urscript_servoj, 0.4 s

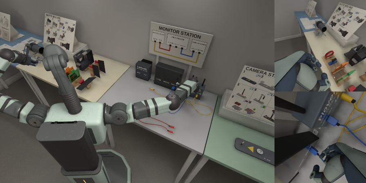R joints 157 82 14 49 61 -51 26, 438 -626 105, 80 58 -16, -3 -23 -97, 13, tips 14 22 90, 14 57 92, 5 36 62, -9 34 55. L joints 170 64 50 110 79 -13 29, 472 332 315, 44 -60 -67, -54 -77 33, 11, tips 15 -23 91, 15 -56 92, 5 -37 62, -8 -33 56. Torso joints 623. Base. Camera -449 -289 955, 70 -3 -71, -3 -100 1
servoj([2.7353, 1.4234, 0.2488, 0.8571, 1.0568, -0.8828, 0.4540]) # right
rq_move(215) # right
set_thumb([0.014, 0.022, 0.090]) # right
set_index([0.014, 0.057, 0.092]) # right
set_middle([0.005, 0.036, 0.062]) # right
set_ring([-0.009, 0.034, 0.055]) # right
servoj([2.9646, 1.1240, 0.8773, 1.9149, 1.3816, -0.2236, 0.5048]) # left
rq_move(220) # left
set_thumb([0.015, -0.023, 0.091]) # left
set_index([0.015, -0.056, 0.092]) # left
set_middle([0.005, -0.037, 0.062]) # left
set_ring([-0.008, -0.033, 0.056]) # left
set_torso([0.623])
set_base([0.000, 0.000, 0.0000])

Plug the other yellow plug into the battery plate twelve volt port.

servoj([2.6715, 1.5318, 0.6028, 0.9900, 1.2311, -0.5572, 0.1317]) # right
rq_move(213) # right
set_thumb([0.014, 0.021, 0.090]) # right
set_middle([0.005, 0.037, 0.062]) # right
servoj([2.9644, 1.1247, 0.8770, 1.9161, 1.3816, -0.2230, 0.5051]) # left
rq_move(219) # left
set_middle([0.005, -0.036, 0.062]) # left
